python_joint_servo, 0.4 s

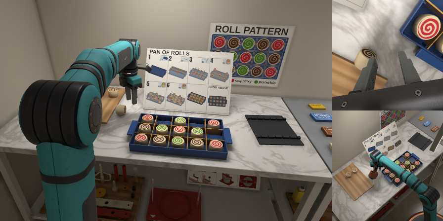R joints 0 9 90 0 81 -133, 749 -5 101, 0 0 -100, -74 -67 0, 39. Base. Camera -149 -205 599, 85 4 -52, 6 -100 2
arm.servo_j([0.008, 0.154, 1.577, 0.003, 1.408, -2.317])
arm.gripper.move(0.039)
base.move(0.000, 0.000, 0.000)

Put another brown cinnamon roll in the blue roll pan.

arm.servo_j([0.048, 0.166, 1.584, 0.166, 1.389, -2.184])
arm.gripper.move(0.065)
